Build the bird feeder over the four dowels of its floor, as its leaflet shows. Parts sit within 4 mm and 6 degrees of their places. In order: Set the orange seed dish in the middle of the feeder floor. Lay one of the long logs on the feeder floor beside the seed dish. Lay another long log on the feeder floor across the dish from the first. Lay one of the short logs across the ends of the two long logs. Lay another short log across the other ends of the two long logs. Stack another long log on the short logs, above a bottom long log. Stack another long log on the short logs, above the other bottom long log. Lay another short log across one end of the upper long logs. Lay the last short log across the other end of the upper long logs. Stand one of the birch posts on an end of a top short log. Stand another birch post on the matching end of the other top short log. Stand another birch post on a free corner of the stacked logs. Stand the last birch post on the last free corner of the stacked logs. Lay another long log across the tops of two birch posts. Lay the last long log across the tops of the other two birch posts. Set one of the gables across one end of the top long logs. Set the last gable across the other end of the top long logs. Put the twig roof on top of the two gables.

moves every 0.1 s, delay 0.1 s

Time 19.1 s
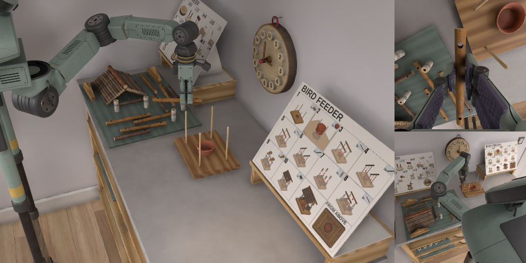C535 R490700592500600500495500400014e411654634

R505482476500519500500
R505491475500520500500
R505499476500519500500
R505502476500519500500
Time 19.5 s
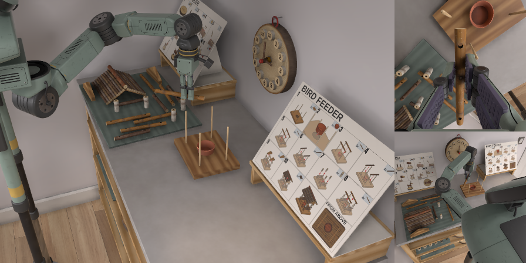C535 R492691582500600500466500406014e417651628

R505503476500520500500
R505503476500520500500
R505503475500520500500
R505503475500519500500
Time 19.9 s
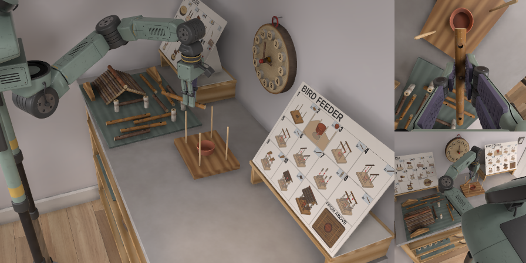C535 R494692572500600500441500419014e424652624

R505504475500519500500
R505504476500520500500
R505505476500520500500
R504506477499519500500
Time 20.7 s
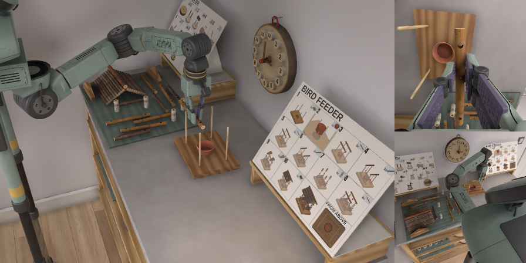C535 R498696553500600500408500460014e435656614

hold
hold
R500500500500500500500
hold
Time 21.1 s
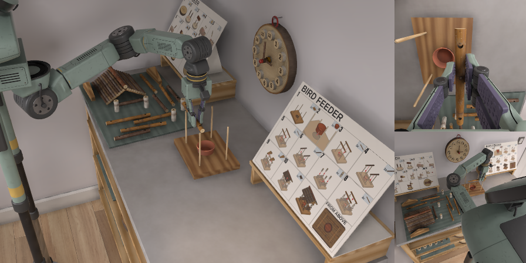C535 R499697551500600500406500465014e436657613

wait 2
R500504500
R500508500
R500512501
R500513501
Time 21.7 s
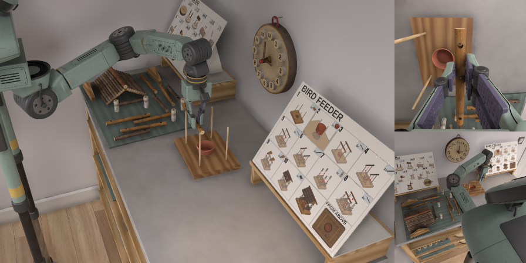C535 R499699551500600500406500465014e436658613

R500518500
R500524500
R500534500
R500543500
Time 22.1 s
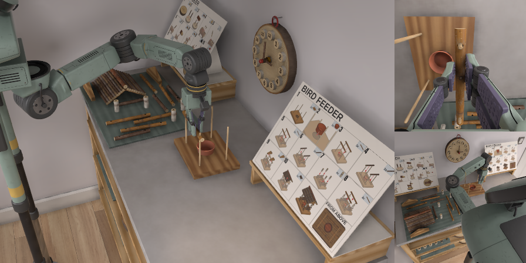C535 R499708551500600500406500465014e436661614

R500546500e502525506
R500545500e502526505
R500539500
R500531500
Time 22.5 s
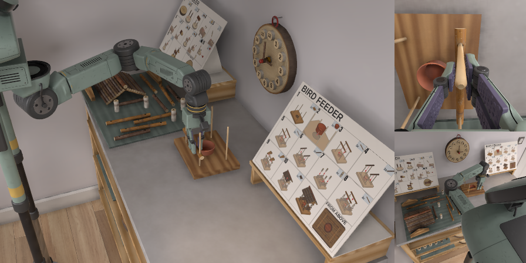C535 R499727551500600500406500465014e437671617

R500520500
R500513500
R500505501
hold
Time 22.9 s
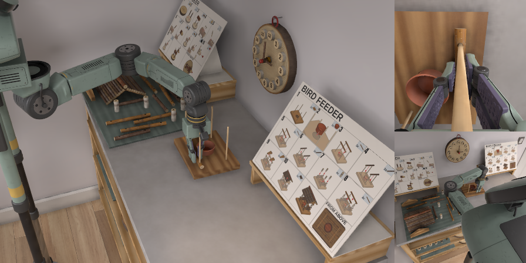C535 R499735551500600500406500465014e437676617

hold
R500501500
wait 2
R500501500500500500510
R500501500500500500507
hold
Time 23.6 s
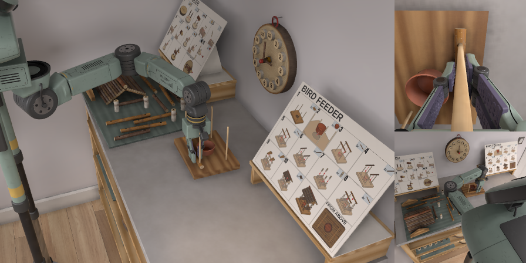C535 R499735551500600500406500465016e437676617

hold
R500495500
R500488500
R500475500
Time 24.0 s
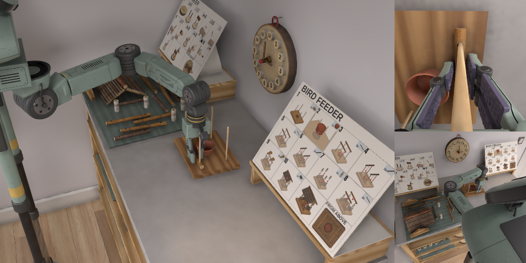C535 R499734551500600500406500465021e437676617

R500461500
R499451503
R497447508
R496448515
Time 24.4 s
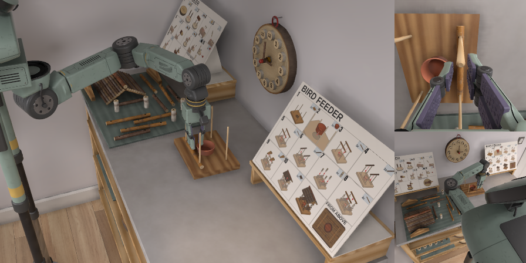C535 R498717552500600500406500465021e436668617

R495450521
R493454527499500500497
R491459533
R490470540499500500500
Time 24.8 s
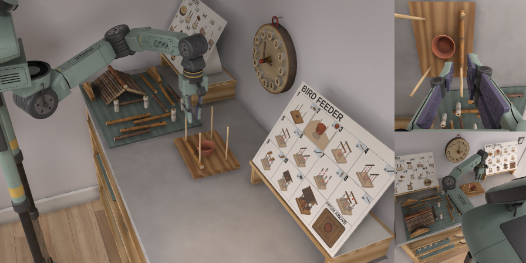C535 R496697562501600499406500465019e431659620

R488486547499500500500
R487500551499499500500e469501528
R487508552499499500500e465499527
R487514552499500500500e465503526
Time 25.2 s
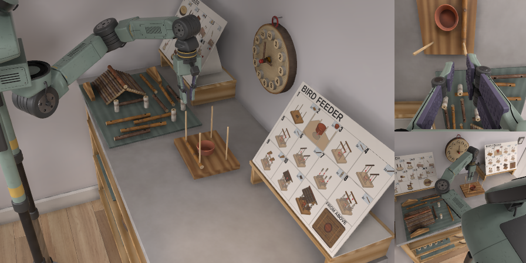C535 R491691581501600497407500464018e420657629

R487518549499500500500
R487522550499499500500
R488523548
R488523548499500499500
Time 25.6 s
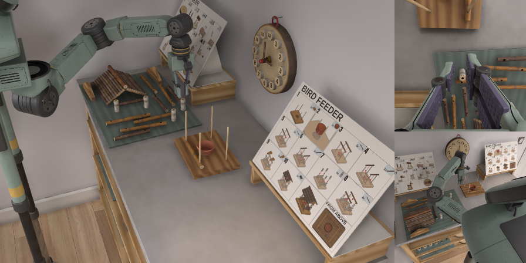C535 R485699602502600495407500464018e406660640

R488523547499500499500
R487524548499500500500
R487524548499500500500
R488524547499499500500
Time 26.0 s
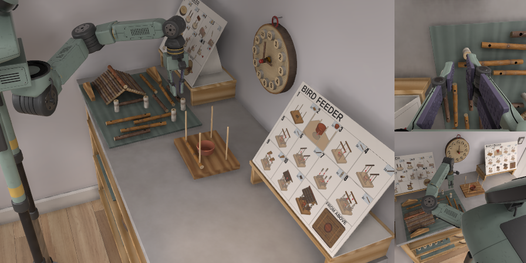C535 R480709622502600493407500464018e394668646

R488524548499499499500
R488525546
R488529545499500500500
R490529538499500500500
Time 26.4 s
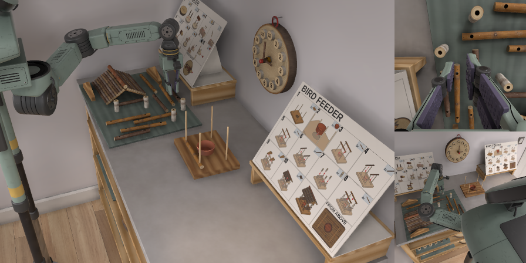C535 R474720642503600492407500463018e384675650

R492527531
R494521523500499499500
R497514514
R498507507
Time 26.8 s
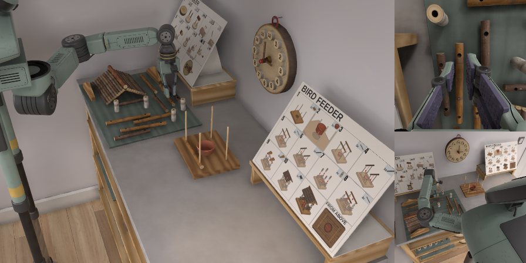C535 R471730654504599490407500463018e380681651

R499503503
hold
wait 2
R500501500
R500504500500501501500
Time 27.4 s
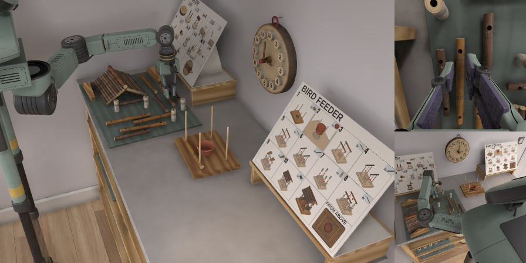C535 R471731655504599491407500463018e379682651

R500510500
R500513500
R500513501
R500509501
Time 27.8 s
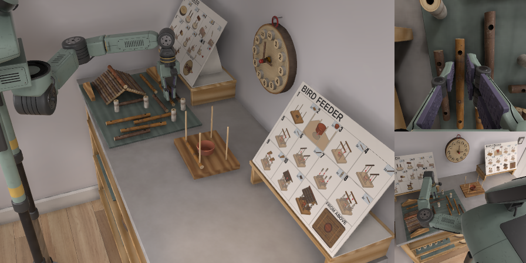C535 R471735655503599490407499463018e380683651

R500505500
hold
hold
R500500500500500500490
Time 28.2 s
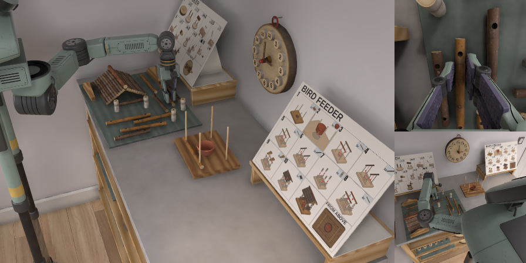C535 R471737656503599490407500463018e379685651

hold
hold
hold
hold
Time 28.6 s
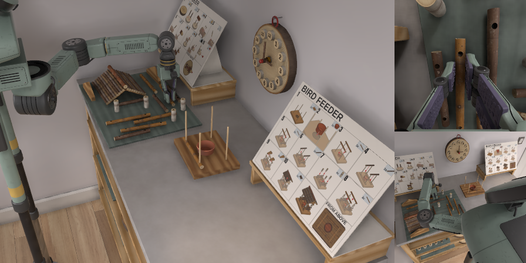C535 R471737656503599490407500463014e379685651

hold
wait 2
R500492500
R501482499
R503467495
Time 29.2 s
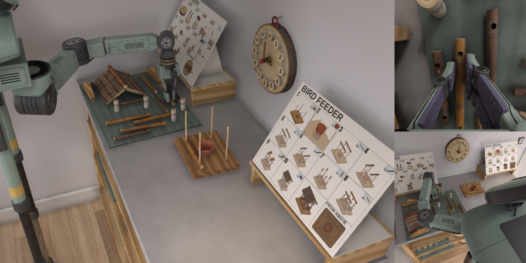C535 R471735656503599490407500463014e379684651

R507458488
R512457476
R518465465
R522471458
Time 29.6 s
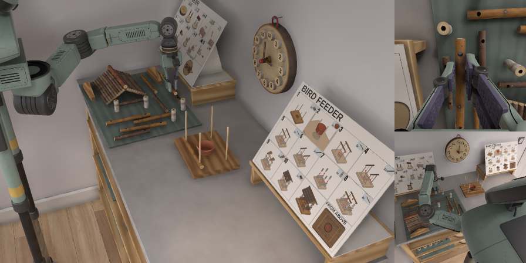C535 R475719648503599491407500463014e383676650

R523476456
R524477454
R524478455
R524477455e531490486
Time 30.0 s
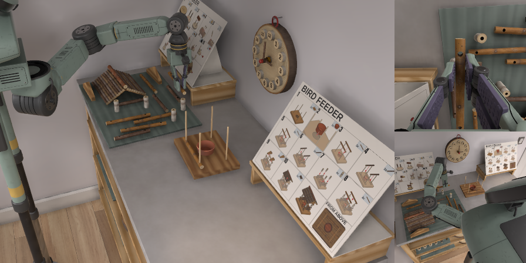C535 R484709630503600491407500463014e394669647

R524477454500501499500
R524478455
R524478454
R524479455
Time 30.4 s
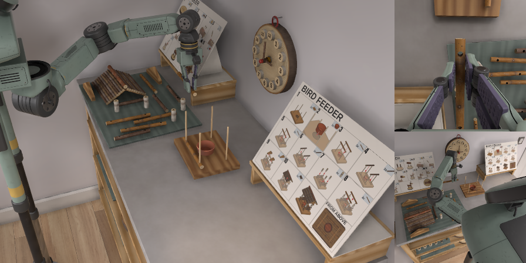C535 R495699611503600491407500464014e407664640

R524481453
R525486452
R525492451
R526498451500501500500
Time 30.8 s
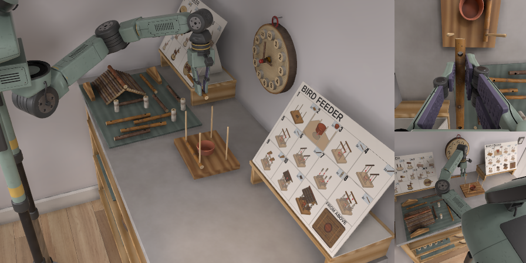C535 R505692591503600491407500464014e421659629

R526502450
R526505451
R525507452
R522508459
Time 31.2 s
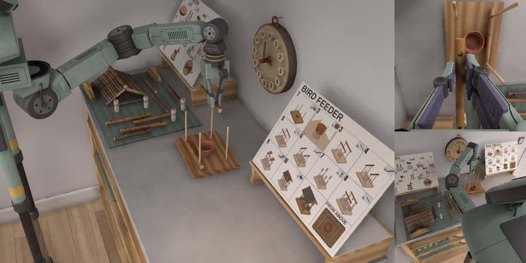C535 R516693571503600491406499465014e434658615

R518509466
R512507476
R507504486
R504501494
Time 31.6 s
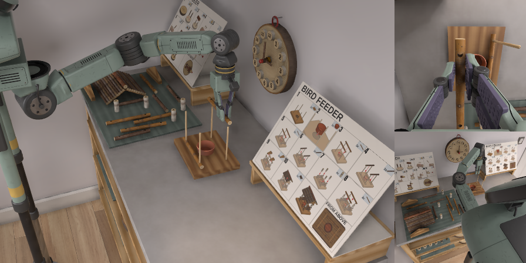C535 R523696558503600491406500465014e442659603

hold
R500500500
hold
R500501501
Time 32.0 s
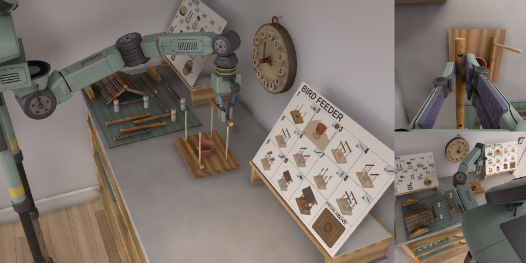C535 R523696557503600491406500465014e443659602

R500504501500501500500
R499509501
R499512501
R500513500
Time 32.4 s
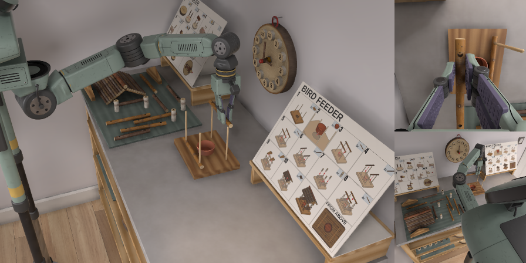C535 R523699557503600491406500466014e443660603

R500516500
R500523500
R500534500
R500543500
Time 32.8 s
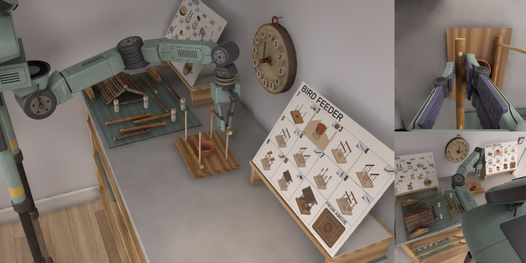C535 R523707557503600491406500466014e443663605

R500547500
R500546500
R500540500
R500532500
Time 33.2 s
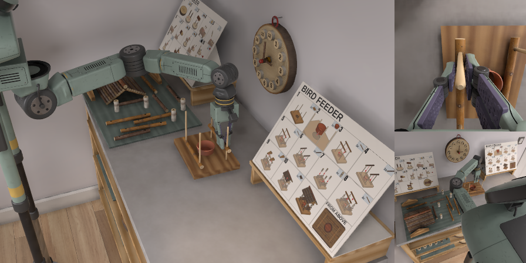C535 R523726557503600491406500466014e443672608

R500522500
R500514500
R500506500
hold
